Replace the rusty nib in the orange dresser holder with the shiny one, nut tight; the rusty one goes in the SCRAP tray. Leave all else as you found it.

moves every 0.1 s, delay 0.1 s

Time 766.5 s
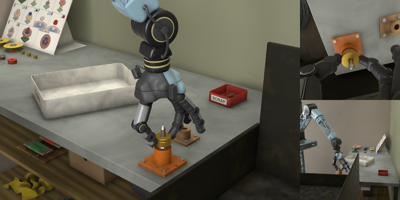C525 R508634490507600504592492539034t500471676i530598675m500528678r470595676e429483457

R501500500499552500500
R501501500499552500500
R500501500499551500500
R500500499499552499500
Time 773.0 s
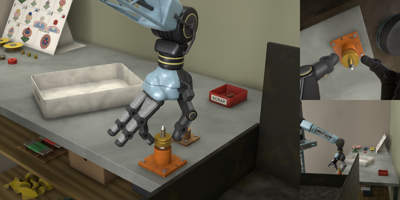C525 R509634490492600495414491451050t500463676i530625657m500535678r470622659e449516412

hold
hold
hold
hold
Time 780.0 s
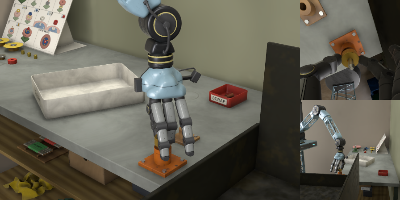C525 R508635491503600492534491406033t500471675i530594676m500528677r470594676e425486478

hold
hold
Rt500515495m500477492
R500500499500501499500t500499500m500499500
R500500499500500499500m500501500
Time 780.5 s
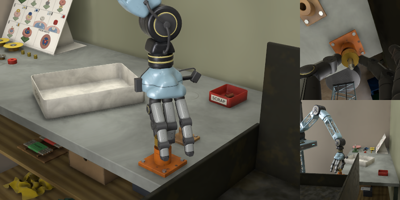C525 R508635491503600492533492406034t500470675i530594676m500528677r470594676e425486478

R500500500500499500500
Rt500501500
R501499500500499500500t500499500i500502499m500501500r500502499
R500492500t500496500i500504498m500504500r500504498
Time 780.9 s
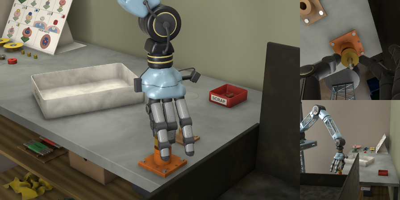C525 R508635490503600492535492407038t500468676i530594676m500530678r470594676e425486477

R500483500t500491500i500516491m500509500r500515492
R500472500500499499500t500487500i500520489m500511500r500517491
R499465499501498499500t500487500i500516490m500512500r500520487
R496462499502493496500t500492500i500514490r500516489
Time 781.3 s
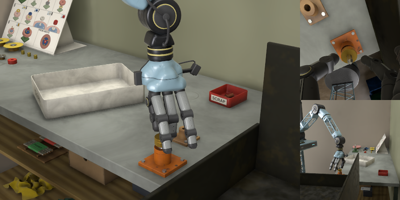C525 R509627490504600492536491407057t500458676i530612667m500539678r470609668e421480476

R492464497504488494500i500510493r500511491
R486466496505485492500i500507495r500506495
R482468494505484492500i500503497
R479471493504485492500i500501499
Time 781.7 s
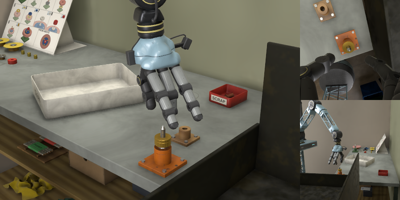C525 R505612489514599499550492414069t500453676i530623658m500545678r470623658e410466466

R479476493503487492500r500501499
R482482494502490494500i500501499
R487488496501493496500
R494494498501496498500
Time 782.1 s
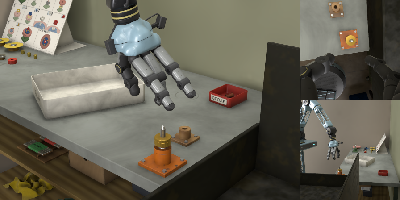C525 R497603487523597506563489423069t500453676i530624657m500545678r470624657e400457458

hold
hold
hold
hold
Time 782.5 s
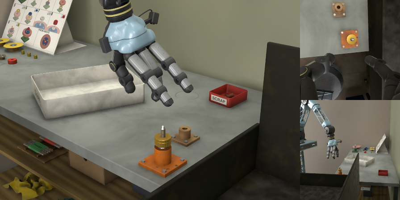C525 R496602486525597507565489425069t500453676i530624657m500545678r470624657e399456457

hold
hold
hold
hold
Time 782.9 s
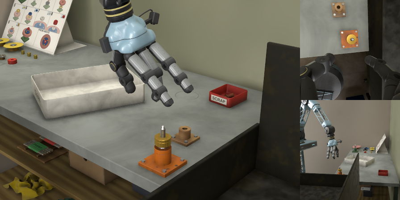C525 R496602486524597507565489425069t500453676i530624657m500545678r470624657e399456457

hold
hold
hold
hold
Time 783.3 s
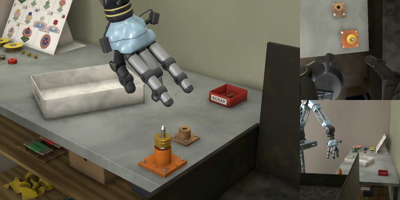C525 R496602486524597507565489425069t500453676i530624657m500545678r470624657e399456457

done
